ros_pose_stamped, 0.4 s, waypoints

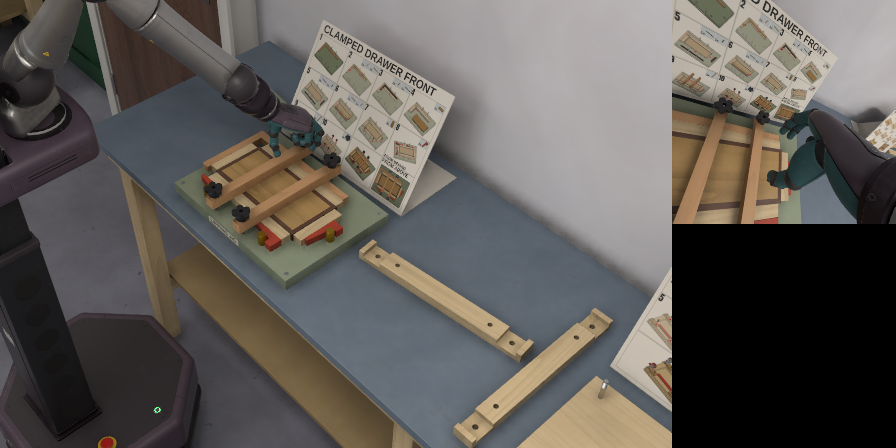R 467 -334 192, -1 0 -100, 93 -36 0, 60, tips 14 9 125, 24 84 125, 6 85 125, -10 40 66, -22 39 60. Base. Camera -448 -1491 1440, 47 53 -71, 74 -67 0
pose: {position: {x: 0.4671, y: -0.3335, z: 0.1917}, orientation: {x: -0.825, y: -0.565, z: 0.003, w: 0.001}}
gripper: {position: 0.0603}
thumb: {thumb_x: 0.0145, thumb_y: 0.0093, thumb_z: 0.1247}
index: {index_x: 0.0237, index_y: 0.0844, index_z: 0.1253}
middle: {middle_x: 0.0059, middle_y: 0.0847, middle_z: 0.1251}
ring: {ring_x: -0.0098, ring_y: 0.0404, ring_z: 0.0662}
little: {little_x: -0.0217, little_y: 0.0392, little_z: 0.0595}
base: {forward: 0.0000, left: 0.0000, turn_left: 0.000}

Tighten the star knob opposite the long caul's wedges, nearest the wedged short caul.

pose: {position: {x: 0.4239, y: -0.3333, z: 0.2030}, orientation: {x: -0.762, y: -0.647, z: 0.000, w: -0.002}}
gripper: {position: 0.0606}
thumb: {thumb_x: 0.0146, thumb_y: 0.0094, thumb_z: 0.1247}
index: {index_x: 0.0236, index_y: 0.0845, index_z: 0.1252}
middle: {middle_x: 0.0066, middle_y: 0.0850, middle_z: 0.1252}
ring: {ring_x: -0.0099, ring_y: 0.0404, ring_z: 0.0663}
little: {little_x: -0.0215, little_y: 0.0392, little_z: 0.0596}
base: {forward: 0.0000, left: 0.0001, turn_left: 0.000}
